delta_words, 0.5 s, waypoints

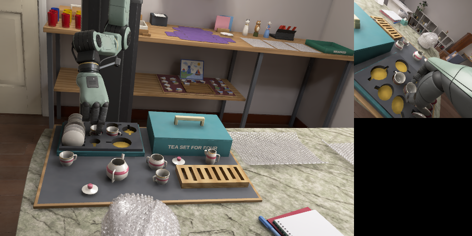R -182 501 917, -1 100 1, 37 1 -93, 18, tips 19 30 149, 20 80 150, 9 54 76, -13 52 67. Base. Camera 557, 6 43 90, 99 -14 0

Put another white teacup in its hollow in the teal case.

R down 3 tipaway 0 close 1t500499500i500500500m500500500r500499501 B500500500
